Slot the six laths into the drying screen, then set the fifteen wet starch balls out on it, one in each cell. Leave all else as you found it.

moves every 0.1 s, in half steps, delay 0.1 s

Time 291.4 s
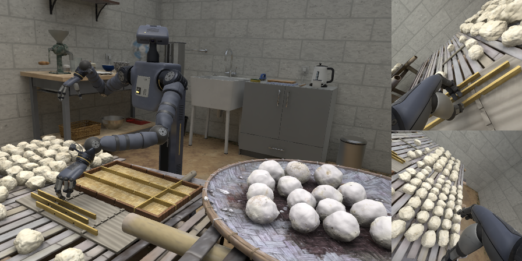C514 R316574701500600500429500429096t515488623i521606624m504606625r487607622l472604602e343569786 L379640521492599486548516586012t515467624i524439625m506440626r490460566l479461560e462594594

L500508500494500501500
L500514500490498505500
L500520502490498505500
L500522502492500503500
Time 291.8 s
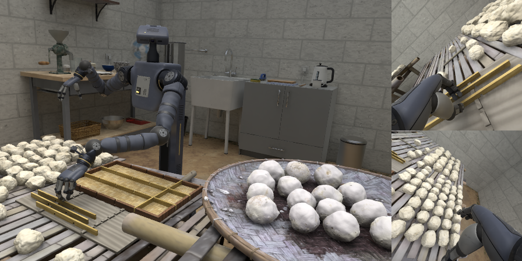C514 R316574701500600500429500429096t515488623i521606624m504606625r487607622l472604602e343570786 L379642521490598482547521586012t515467624i524439625m506440626r490460566l479461560e462596596

L500524502496500504500
L502520500
L502512500
hold
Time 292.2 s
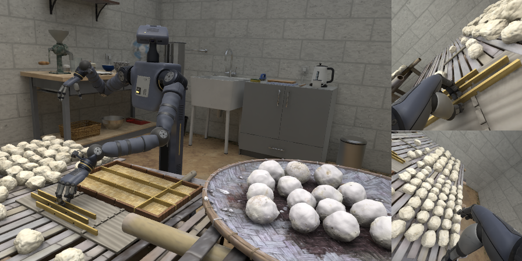C514 R316574701500600500429500429096t515488623i521606624m504606625r487607622l472604602e343570786 L379647521488597479547524585012t515467624i524439625m506440626r490460566l479461560e462598598

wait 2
Lt500495500i500504500m500506500
hold
Lt500495500i500505500m500506500
Lt500495500i500505500m500506499
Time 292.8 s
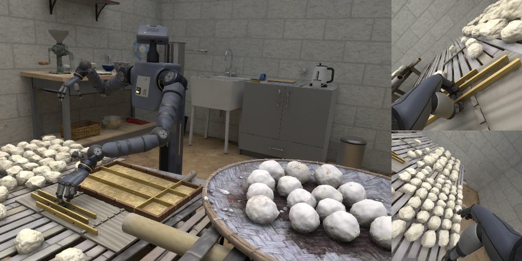C514 R316574701500600500429500429096t515488623i521606624m504606625r487607622l472604602e343570786 L379647521488597479547524585006t515464625i524442625m506444626r490460566l479461560e462598598

Lt499500500i500505500m500501499
Lt500500499i500505500
Lt500493498i499501499m500504498r500500499
Lt501487496i498502498m499506498r500499498l500499498
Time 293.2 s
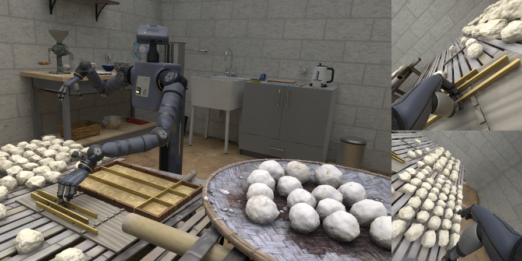C514 R316574701500600500429500429096t515488623i521606624m504606625r487607622l472604602e343569786 L379647521488597479547524585004t515465625i524446626m507445626r490460566l479461560e462598598

Lt502482494i498505497m499508497r500500497l501500497
Lm499509496r500500497l501500497
L498488498502500498500i499507498r500500497l501500497
L498468498506500495500r500500497
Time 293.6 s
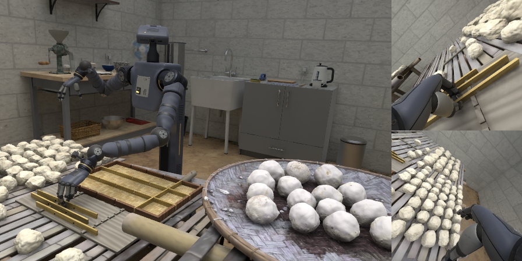C514 R316574701500600500429500429096t515488623i521606624m504606625r487607622l472604602e343570786 L379647521488597479547524585001t515462624i524445625m506446626r491460563l479461557e462598598

L508450503511506493500t501485495r500500497l500500498
L523446514511516493500r500500497l500500498
L542460526508528495500
L559482539504540496500r499499497l500499498e598490482
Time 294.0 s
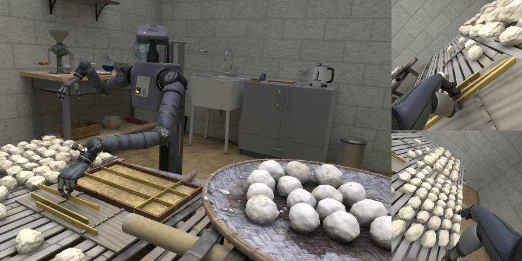C514 R316575701500600500429500429096t515488623i521606624m504606625r487607622l472604602e343569786 L381638522491599485552517584001t516462625i524446626m507447626r491460560l479461554e466595594

L570496546502546496500e614484486
L574500549502550498500
L574502551502550498500r500499499l500499499
L574502551502550498500
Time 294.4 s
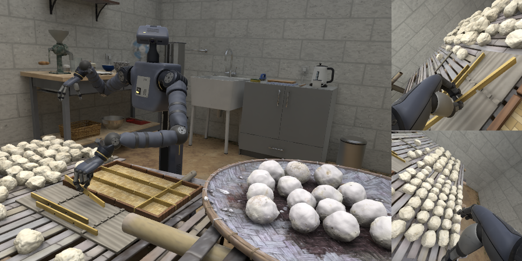C514 R316574701500600500429500429096t515488623i521606624m504606625r487607622l472604602e343570785 L395636531491599490577514563001t515462625i524446626m507447626r490459557l479460552e488592591

L574502549502550498500
L574500547502550498500r500499499l500499499
L574500549502550498500
L574502549502550498500
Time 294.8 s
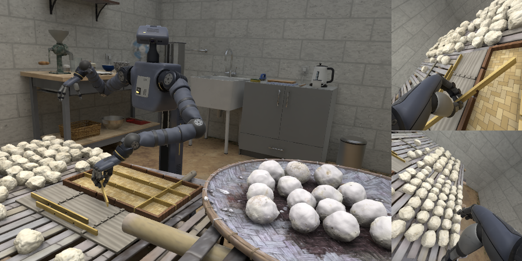C514 R316574701500600500429500429096t515488623i521606624m504606625r487607622l472604602e343570785 L411636542489599494594512531001t515462625i524446626m507447626r490459557l478459551e507582590

L574502549502550498500
L572500548502550498500
L572500548502550498500
L574502547502550498500
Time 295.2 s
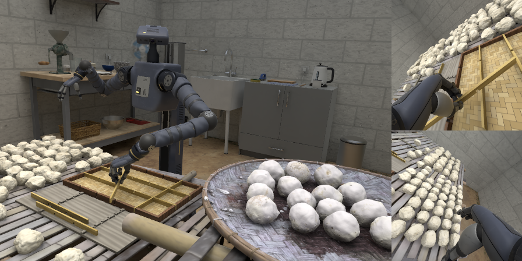C514 R316574701500600500429500429096t515488623i521606624m504606625r487607622l472604602e343570785 L426636553490599499599510495001t515462625i524446626m507447626r490458556l478458551e519573592

L572504546502548498500
L568504544502546498500
L555512537500538498500
L538524523500526498500
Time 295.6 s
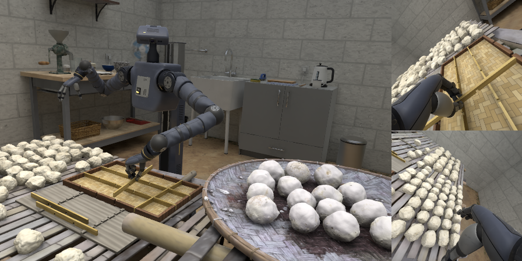C514 R316574701500600500429500429096t515488623i521606624m504606625r487607622l472604602e343570785 L442636563491600503591509460001t515462625i524446626m507447626r490458556l478458551e526566594

L521524512502514498500
L510512505502506498500
hold
L500500500
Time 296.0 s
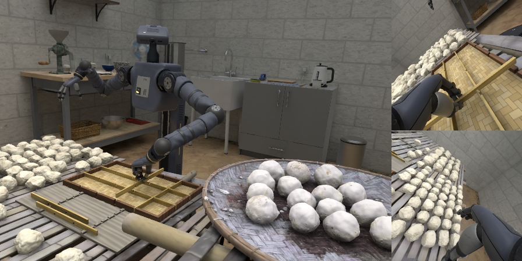C514 R316574701500600500429500429096t515488623i521606624m504606625r487607622l472604602e343570785 L447640567492600505585509449001t515462625i524446626m507447626r490458556l478458551e527567595

hold
Lr499499500l501501502
hold
hold
Lr500499499l501501502
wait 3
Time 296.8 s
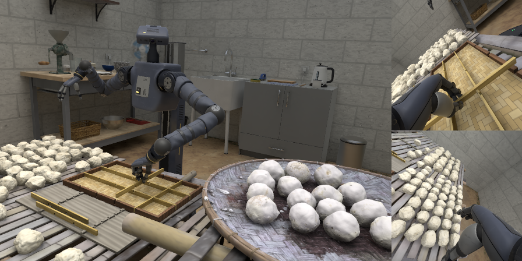C514 R316574701500600500429500429096t515488623i521606624m504606625r487607622l472604602e343570785 L447640567493600505585509449001t515462625i524446626m507447626r490457556l479460554e527567595

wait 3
L502504500500504500500
L502508498500506500500
L500508498500508500500
L500508500500508498500
L500508500
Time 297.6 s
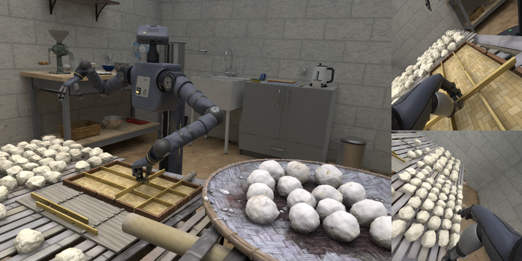C514 R316574701500600500429500429096t515488623i521606624m504606625r487607622l472604602e343570785 L447642567493600505583509445001t515462625i524446626m507447626r490457556l479460554e526569595

L498510502
L496508502
L496508502
L498508502
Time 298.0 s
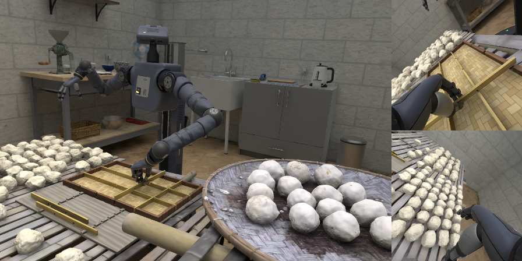C514 R316574701500600500429500429096t515488623i521606624m504606625r487607622l472604602e343570785 L447644567494600505582508444001t515462625i524446626m507447626r490457556l479460554e524571595

L498508502
L500508500
L502508498
L502512500
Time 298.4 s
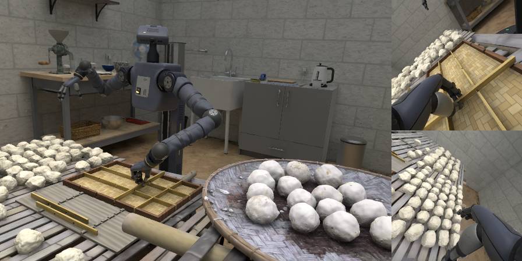C514 R316574701500600500429500429096t515488623i521606624m504606625r487607622l472604602e343570785 L447645567494600505582508444001t515462625i524446625m507447626r490457556l479460554e524572595

L500514500
L500514500
L500512500
L500508500
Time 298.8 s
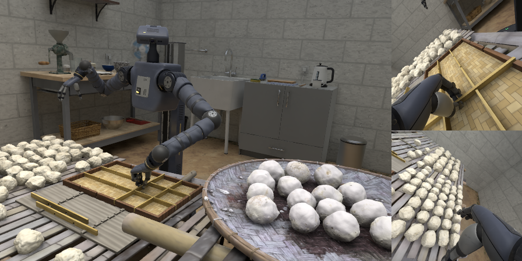C514 R316574701500600500429500429096t515488623i521606624m504606625r487607622l472604602e343570785 L447648567494600505582508444001t515462625i524446626m507447626r490457556l479460554e523574595

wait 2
Lt501488496i499505498m499506497l500501501
Lt500496499i500502499m500502499l500500501
Lt500501500i500499500m500499500l500499500
Lt500502500i500498500m500498500l500499500
Lt500503500i500497500m500497500
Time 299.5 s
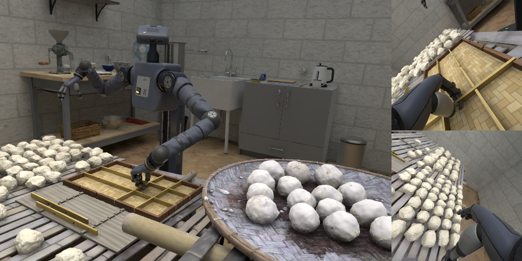C514 R316575701500600500429500429096t515488623i521606624m504606625r487607622l472604602e343570785 L447649567494600505582508444003t516464625i524445625m507446626r490457556l478460554e523574595

Lt500504500i500496500m500496500
Lt500505500i500496500m500494500r500500503l501501502
Lm500496500r500502506l501502503
Lt500503499r500503507l501501504
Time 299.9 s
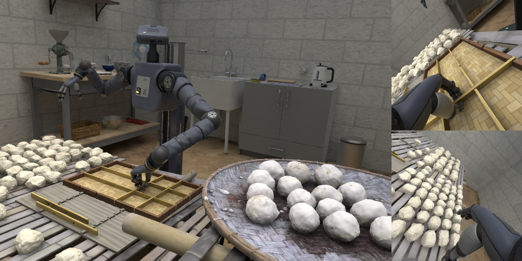C514 R316574701500600500429500429096t515488623i521606624m504606625r487607622l472604602e343570785 L447649567494600505582508444011t515467625i524441625m506442626r490457556l478460554e523575596

Lt499501499r500501504l501501503
L500498500t499500500r500500502
L500480500t500498500r500500502l500500501
L498458500
